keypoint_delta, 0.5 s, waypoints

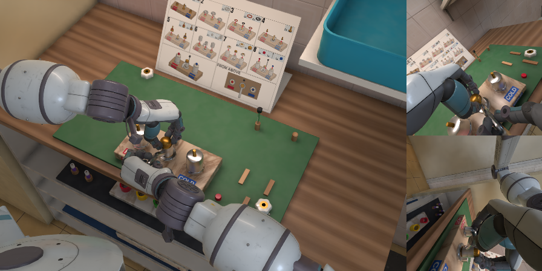R -149 933 607, 11 65 75, -93 -20 30, 7, tips 21 43 153, 30 72 154, 7 68 152. L -112 932 681, 1 100 0, -78 1 -63, 19, tips 21 -37 153, 34 -76 154, 8 -76 155. Base. Camera 1043, -1 80 60, 100 1 0

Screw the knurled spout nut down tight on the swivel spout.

R524499493465499507477502497t505522492i499480491m500497498 L500500499512500509489500490t498466487i497516494m500518491 B500500500
